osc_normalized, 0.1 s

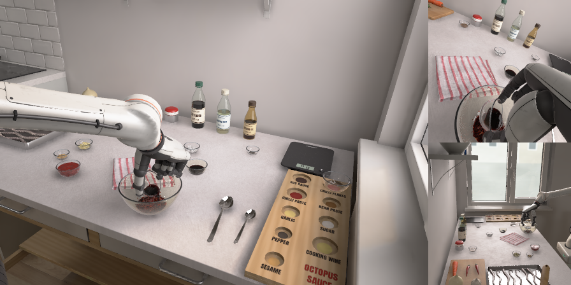R 494 -53 87, 1 25 -97, 100 0 1, 44, tips 21 22 177, 22 109 178, 9 64 89, -15 60 80, -31 60 72. Base. Camera -87 -526 568, 81 40 -44, 46 -88 5

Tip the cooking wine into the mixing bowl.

[-0.002, -0.004, 0.006, 0.140, -0.004, 0.001, 0.58, 0.000, 0.000, 0.000, 0.000, 0.000, 0.000, 0.000, 0.000, 0.000, 0.000, 0.000, 0.000, 0.000, 0.000, 0.000, 0.000, 0.000, 0.000]
